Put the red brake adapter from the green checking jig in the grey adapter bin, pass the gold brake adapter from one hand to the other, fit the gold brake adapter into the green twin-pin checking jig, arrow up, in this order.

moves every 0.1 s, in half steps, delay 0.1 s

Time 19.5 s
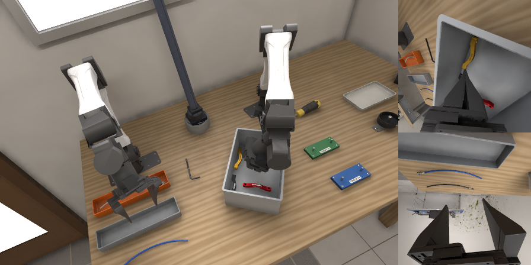C547 R440654319533579448578508562075 L511668373444583506583556494000

hold
L495510507488498504500
L488524515477498507500
L484538522472498508500
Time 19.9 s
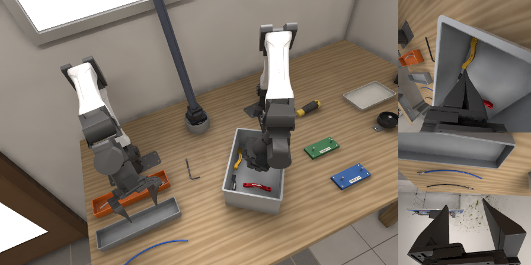C547 R440654319533579448578508562075 L510669374444583503582556493000

L481544516472500508500
L486540512481500507500
L492530506
L495516503
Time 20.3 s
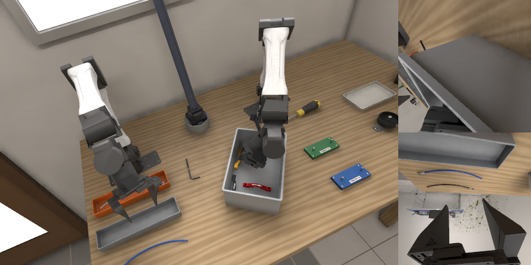C547 R440654319533579448578508562075 L508677377440579489579559484000

L501516506
L501516506500502496500
hold
L504516507501502493500
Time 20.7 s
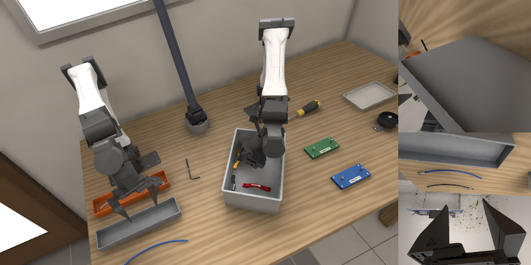C547 R440654319533579448578508562075 L507677377438577488578560484000

L515516503497502486500
L527518500495502473500
L539520498493502461500
L553522493490500451500
